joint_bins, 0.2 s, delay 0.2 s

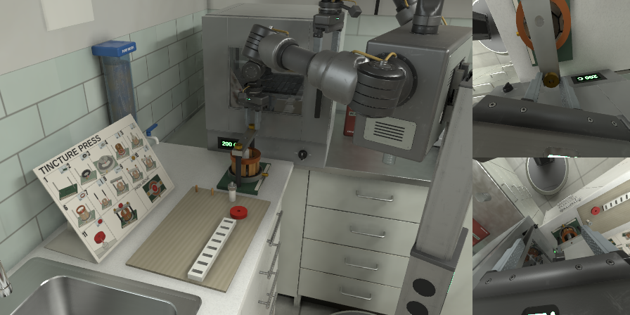R joints 140 7 -88 119 -67 46 -147, 316 -22 1385, 0 0 -100, 0 100 0, 110. L joints 97 -12 -114 56 -72 20 66, 583 -29 1089, 0 0 -100, 100 -7 0, 34. Torso joints 908. Base. Camera -175 1093 1650, 53 -71 -46, -80 -60 0

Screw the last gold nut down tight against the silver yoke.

128 128 128 128 128 128 128 255 127 128 130 128 127 126 208 79 129 128 128 128
